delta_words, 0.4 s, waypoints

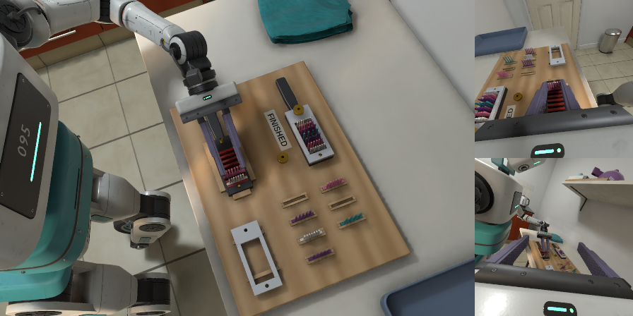R -194 518 -24, 19 7 98, 95 -27 -17, 128. L -87 775 344, 29 56 -78, -94 0 -34, 33. Camera 849, -9 90 42, 100 10 0

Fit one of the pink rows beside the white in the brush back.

R right 0 tipaway 0 L down 2 tipaway 0 close 4
